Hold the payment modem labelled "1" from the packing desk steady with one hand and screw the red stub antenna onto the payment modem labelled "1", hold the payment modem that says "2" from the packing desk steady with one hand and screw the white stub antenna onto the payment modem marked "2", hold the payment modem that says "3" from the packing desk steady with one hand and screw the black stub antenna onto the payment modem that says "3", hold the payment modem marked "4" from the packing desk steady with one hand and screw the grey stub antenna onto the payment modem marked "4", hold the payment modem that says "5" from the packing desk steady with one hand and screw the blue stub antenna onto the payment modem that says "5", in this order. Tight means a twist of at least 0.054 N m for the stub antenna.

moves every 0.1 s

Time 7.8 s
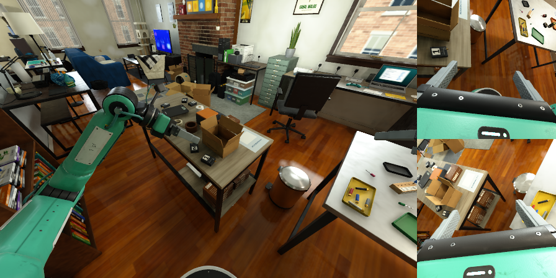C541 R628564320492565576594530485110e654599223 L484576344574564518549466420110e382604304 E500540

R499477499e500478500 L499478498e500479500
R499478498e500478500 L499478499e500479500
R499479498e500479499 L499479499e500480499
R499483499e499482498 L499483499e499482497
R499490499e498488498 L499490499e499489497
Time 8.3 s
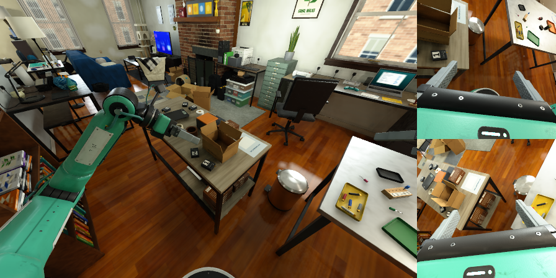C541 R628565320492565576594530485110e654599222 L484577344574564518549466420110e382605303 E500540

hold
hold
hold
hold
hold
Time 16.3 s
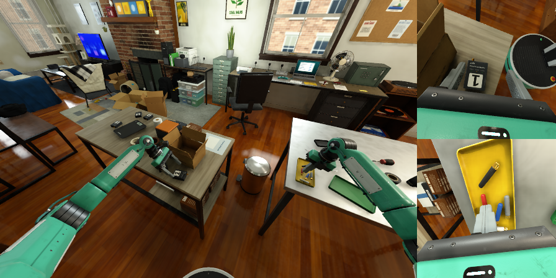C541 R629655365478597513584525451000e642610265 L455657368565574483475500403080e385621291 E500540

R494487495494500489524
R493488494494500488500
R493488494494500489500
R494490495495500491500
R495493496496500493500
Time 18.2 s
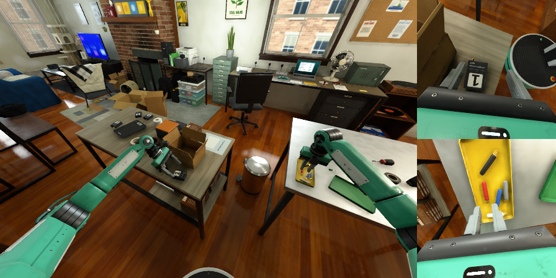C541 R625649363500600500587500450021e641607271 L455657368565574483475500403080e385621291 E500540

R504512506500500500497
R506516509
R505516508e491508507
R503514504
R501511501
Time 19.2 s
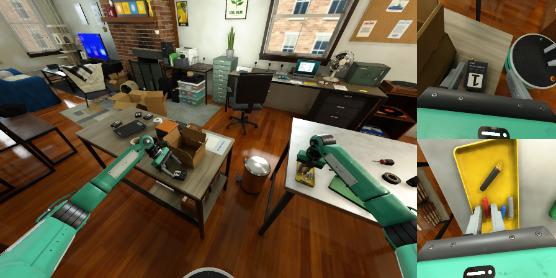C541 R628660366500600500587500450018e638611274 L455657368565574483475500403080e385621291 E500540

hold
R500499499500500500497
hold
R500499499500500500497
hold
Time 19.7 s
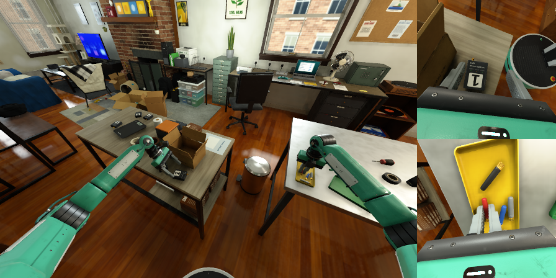C541 R628660366500600500587500450010e638611274 L455657368565574483475500403080e385621291 E500540

R499499499500500500497
hold
hold
hold
R500499499 L502504500
L506511502
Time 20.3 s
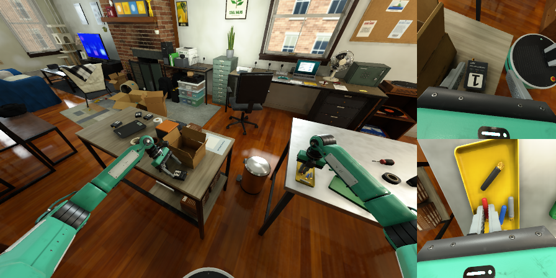C541 R627660366500600500587500450009e638611274 L455658368565574483475500403080e385622291 E500540

L511519505
L513523507
L512520505
L509514503501499500500
L504507501
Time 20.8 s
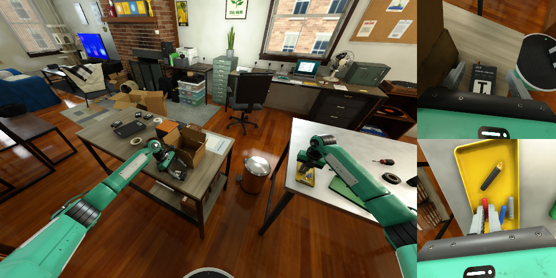C541 R627660366500600500587500450009e638611274 L461668371565574483475500403080e391624293 E500540

hold
L499499500
hold
hold
L500501499
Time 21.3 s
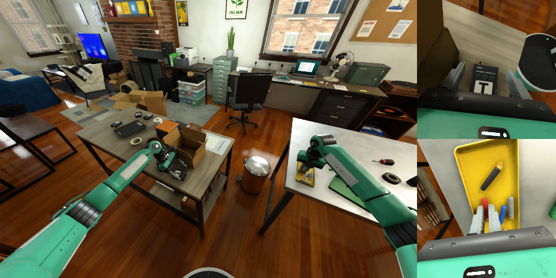C541 R628660366500600500587500450009e638611274 L461669371565574484475500403080e392625293 E500540

L499504499
L499508499
L500511500
L500512499
L499511499
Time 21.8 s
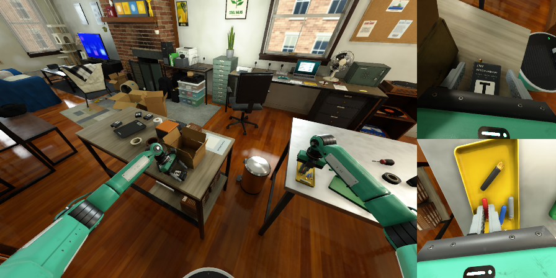C541 R628660366500600500587500450009e638611274 L462673371565574484475500403080e393626293 E500540

L499507499
hold
hold
L500499499500500500460
L499499499500500500460
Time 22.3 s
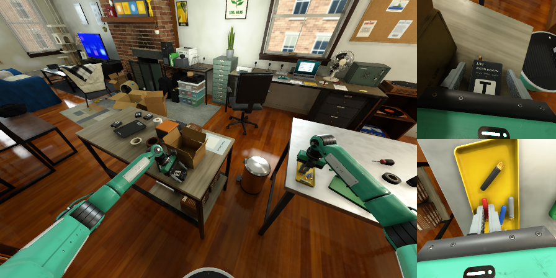C541 R628660366500600500587500450009e638611274 L461676371565574484475500403070e394626293 E500540

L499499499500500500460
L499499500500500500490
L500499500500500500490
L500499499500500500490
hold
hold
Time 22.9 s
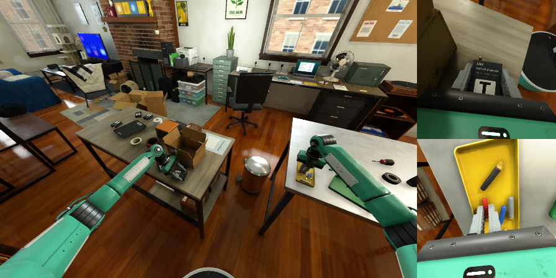C541 R628660366500600500587500450009e638611274 L461676371565574484475500403055e394626293 E500540

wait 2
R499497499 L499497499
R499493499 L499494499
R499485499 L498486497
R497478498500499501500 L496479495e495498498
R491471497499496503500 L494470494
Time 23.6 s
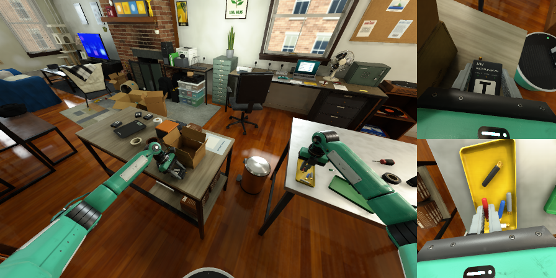C541 R627653366499600500587501451010e639609274 L460669370565575484476500403055e392625292 E500540

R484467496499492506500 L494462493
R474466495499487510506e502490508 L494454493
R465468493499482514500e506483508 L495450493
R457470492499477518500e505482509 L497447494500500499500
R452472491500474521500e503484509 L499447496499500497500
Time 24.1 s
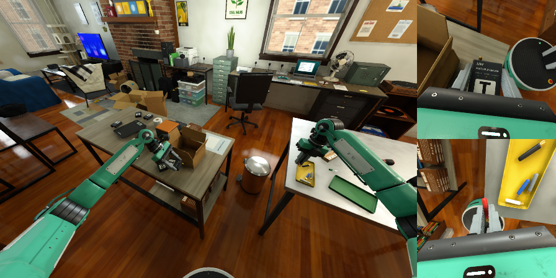C541 R612637364480598495595519476009e642602276 L459646368565574484476500403055e384619293 E500540

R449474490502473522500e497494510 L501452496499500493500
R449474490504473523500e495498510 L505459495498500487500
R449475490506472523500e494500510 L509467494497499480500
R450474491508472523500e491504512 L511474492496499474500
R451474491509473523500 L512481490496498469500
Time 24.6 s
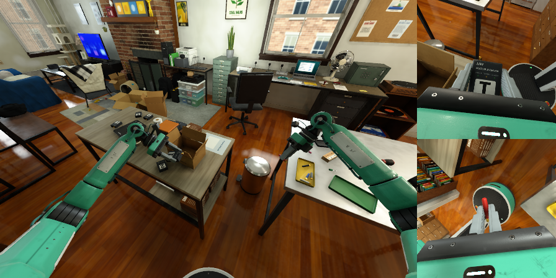C541 R586624359447584484579555526009e640600281 L462626365583553482478503403055e384621291 E500540

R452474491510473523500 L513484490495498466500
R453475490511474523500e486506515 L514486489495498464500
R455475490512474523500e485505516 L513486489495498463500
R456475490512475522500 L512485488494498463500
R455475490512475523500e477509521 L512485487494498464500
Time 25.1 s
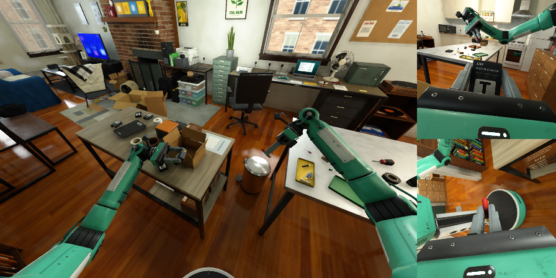C541 R559609354427560467523568570009e632605288 L470617359597483485486506401055e397639279 E500540

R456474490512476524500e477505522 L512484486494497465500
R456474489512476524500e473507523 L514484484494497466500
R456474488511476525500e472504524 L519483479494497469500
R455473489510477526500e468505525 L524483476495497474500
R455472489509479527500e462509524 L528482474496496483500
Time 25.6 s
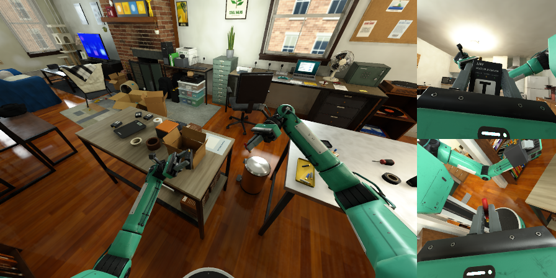C541 R537597350424536446467550580009e618607300 L479610351577436494494502400055e421654263 E500540

R455473489509480528500e462506523 L532483474497496491500
R456473489507482528500e460506522 L533484477499496497500
R456474490506484527500e454510519 L533486482500497502500
R459480491504487524500e453512515 L528489489
R462485493502490520500 L521492494500500502500
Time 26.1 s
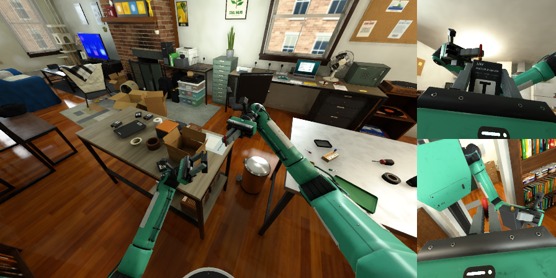C541 R512583344435506424425510565009e596612311 L497602341573432500500500400055e432658253 E500540

R467494495501494514500 L514495497
R472499496501496509500 L508496498500500501500
R479503497
R485505498 L501498499
R490504499
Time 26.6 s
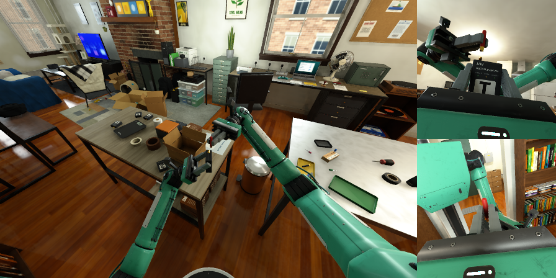C541 R500584343439500421421501561009e583615313 L500601340574433500500500400055e434658253 E500540

R494502499
R497501499
hold
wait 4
R501498499
hold
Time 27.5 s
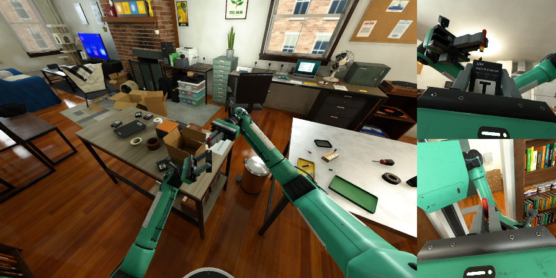C541 R499584343438500421421501562009e582615313 L500601340574433500500500400055e434658253 E500540

hold
hold
R500501498
R499503498501500501500
R498505498
R498506498
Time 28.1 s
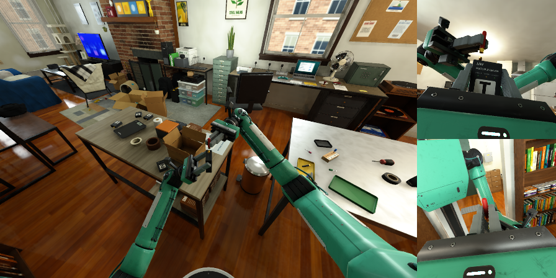C541 R499585343438500421421500562009e582616313 L500601340574433500500500400055e434658253 E500540

R499505498
R499503499
hold
R500501499
R500502498
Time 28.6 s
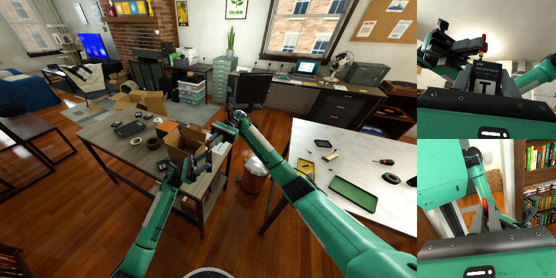C541 R499588343438500421421500562009e581617312 L500601340574433500500500400055e434658253 E500540

R500502498
R500501499
R500501499
R499501499501502500500
R499500498501504500500
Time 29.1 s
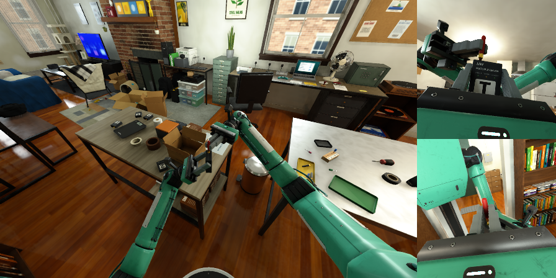C541 R499589343438500422422499562009e582617312 L500601340574433500500500400055e434658253 E500540

R500500498500510500500
R500500499500515500500
R500500498500517500500
R499500498500517500500
R498500499500517500500
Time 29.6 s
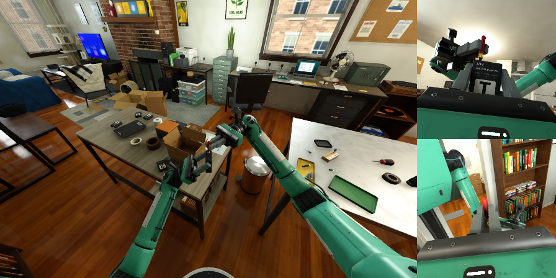C541 R499589343420499440440499580009e591623304 L500601340574433500499500400055e433658254 E500540

R498500499500518500500
R499500498500518500500
R499500498500518500500
R498500498500518500500
R498500499500517499500
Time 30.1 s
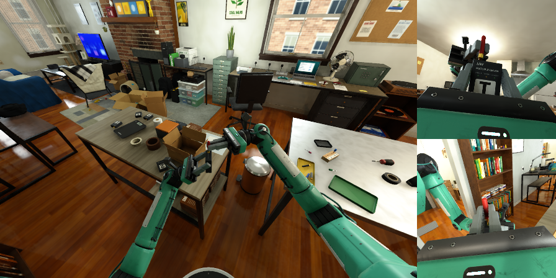C541 R498589344405499470470499595009e601629293 L500601340574433499499500400055e433658254 E500540

R498501499500517499500
R498501498500518500500
R498500498499518500500
R498500498499517500500 L501498499
R498500498500516500500
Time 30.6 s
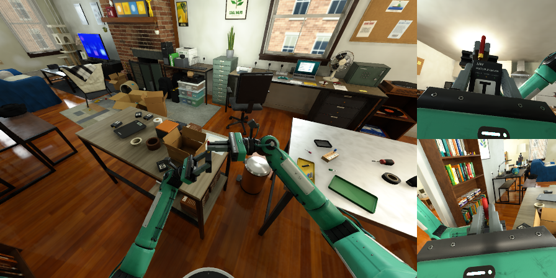C541 R498589345400499503503499600009e610632283 L500601340574433499499500400055e434658254 E500540

R499500498500514500500
R498498498500509500500
R498498498499504500500
R498498498
R498498498500500500500
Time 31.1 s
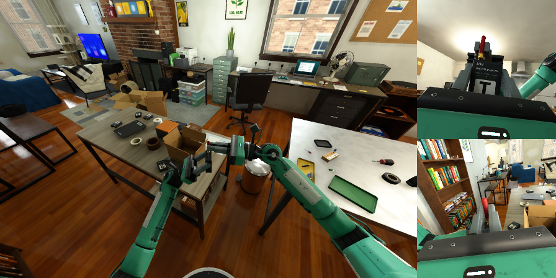C541 R499588345402499518518500598009e614632280 L500601340574433500500500400055e434658254 E500540

hold
hold
R498498498500500500519
hold
hold
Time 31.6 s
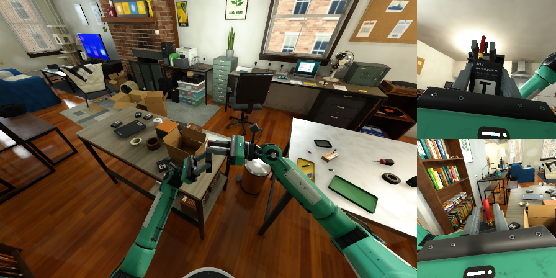C541 R498588344402500518518499598028e614631280 L500601341574433500500500400055e434658254 E500540

hold
R500499499499500498500
R500500499499500494500
R499500498498500488500
R499501498496500480500
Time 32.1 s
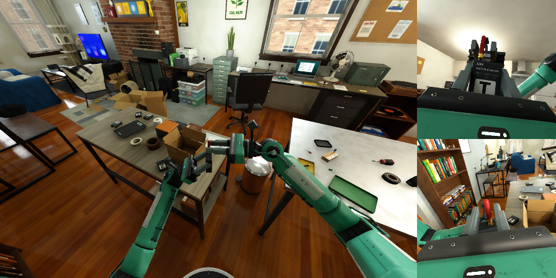C541 R498588344402512518518500598028e616627284 L500601341574433500500500400055e434658254 E500540

R500501499496500475500
R500501500496500473500
R500501499495500472500
R501500499495501472500
R501500499495501472500
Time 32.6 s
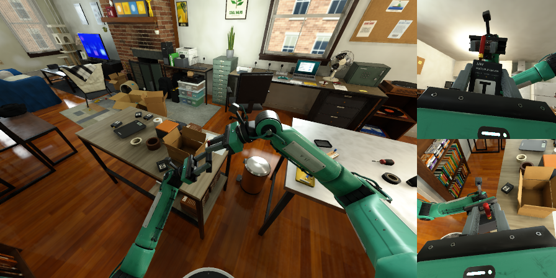C541 R498589344421559515518500598028e617605303 L500601341574433500500500400055e434658253 E500540

R501499499495500472500
R501499499495500472500
R501499499495500472500
R501500499495501472500
R501499499495501472500
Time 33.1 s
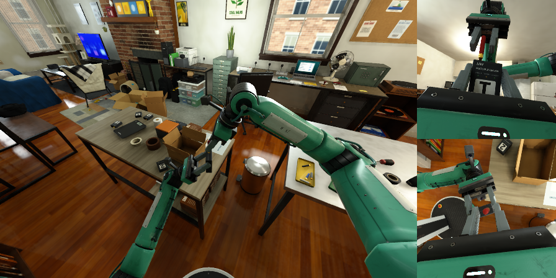C541 R499590344460592507518500598028e604582320 L500601340574433500500500400055e434658253 E500540

R501498498496500473500e466456522
R501498499496500474500e471449517 Le504500500
R501498499496500478500e476450512
R501498499497500484500e483460506 Le502500502
R501499499499488491500e492460501
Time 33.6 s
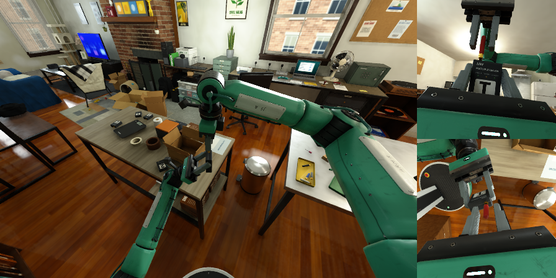C541 R499589344499600501516500599028e590558328 L500601340574433500500500400055e435658253 E500540

R501499499500465496500e500467498
R501499499500449499500
R500500499500444500500
R500500499500443500500
R500499499500443500500e503491498
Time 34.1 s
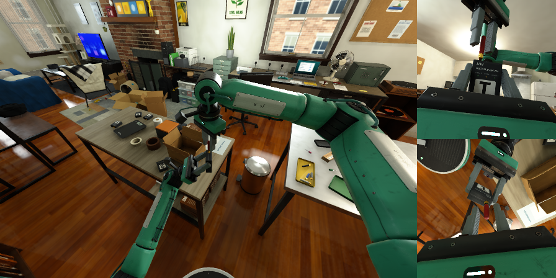C541 R499589344500600501437499578028e590552328 L500601340574433500500500400055e435658253 E500540

R500499498500443499500e502487498
R500498498500443499500
R499499499499443499500
R500499500499443499500
R500499499500443500500
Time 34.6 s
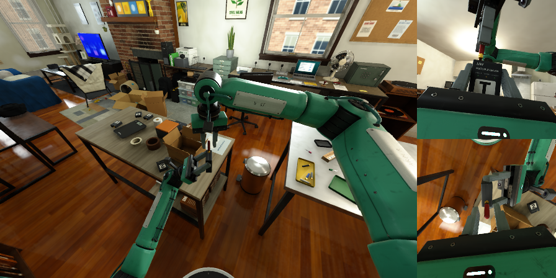C541 R499589344500600501404500473028e590550328 L500601340574433500500500400055e435658253 E500540

R500499498500443500500
R500499499500443499500e498504501
R500499499500443499500
R500500499500456499500
R500500499500478500500
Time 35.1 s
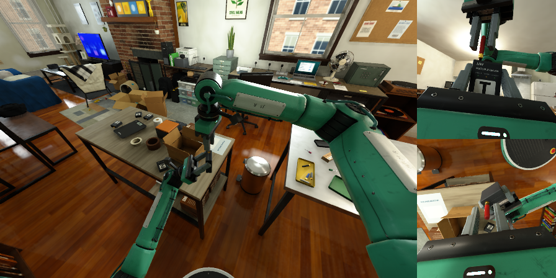C541 R499589344500600501460501408028e590553328 L500601340574433500500500400055e435658253 E500540

hold
hold
R499500498499500499497
R498501498498500498500
R499501499499500498497
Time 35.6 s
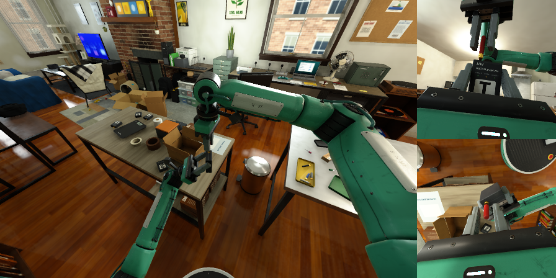C541 R499590344501600499465499406023e589553328 L500601340574433500500500400055e435658253 E500540

hold
R500499499500500500497
hold
R500499498500500500497
hold
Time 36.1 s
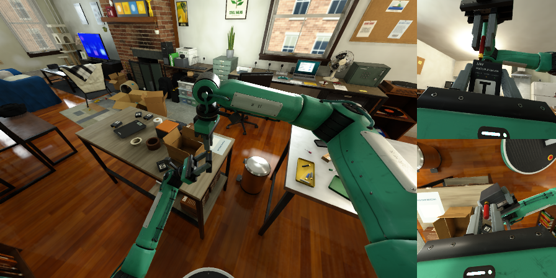C541 R499590344501600499465500406017e588553328 L500601340574433500500500400055e435658253 E500540

R500499499500500500497
hold
R500499499500500500497
hold
R500499499500500500497
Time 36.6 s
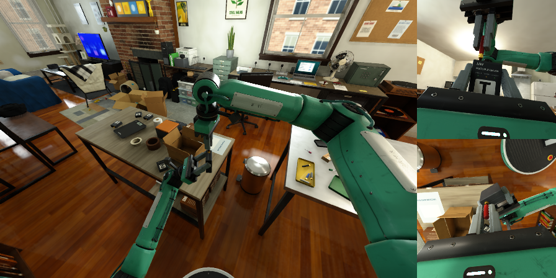C541 R499590344501600499465499406010e588553329 L500601340574433500500500400055e435658253 E500540

hold
hold
R500500499501504500500
R500500499501525499500e502484498
R500499499501548499500e502476497
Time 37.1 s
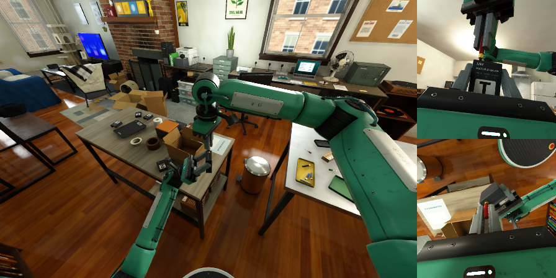C541 R499590344502600499443500418009e588550328 L500601340574433500500500400055e435658253 E500540

R500498498502558500500
R500499498502560500500
R500500499501561499500
R500500499501560499500e500489498
R500499499502560499500
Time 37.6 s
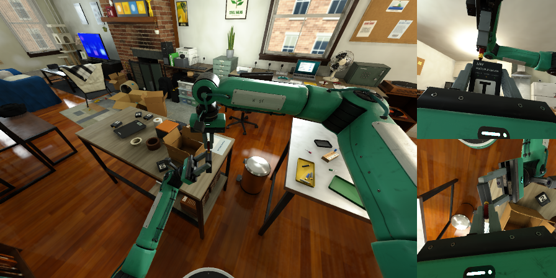C541 R499590344502600499401502515009e589543327 L500601340574432500500500400055e435658253 E500540

R500499498502561499500
R500499498502560499500
R500500499501560499500
R500499499501560499500
R500499499502561499500e499490498
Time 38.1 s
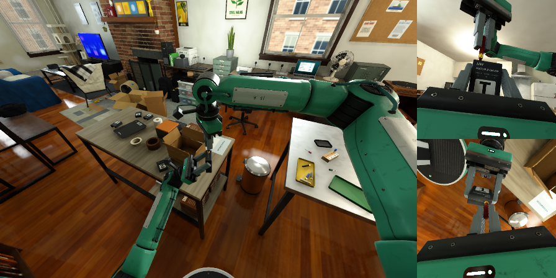C541 R499590344501600498460502592009e590539326 L500601340573432500500499400055e435658253 E500540

R500499498502561499500
R500499498501560499500e499487497
R499499499501560499500
R499499499501560499500
R499499499502560499500
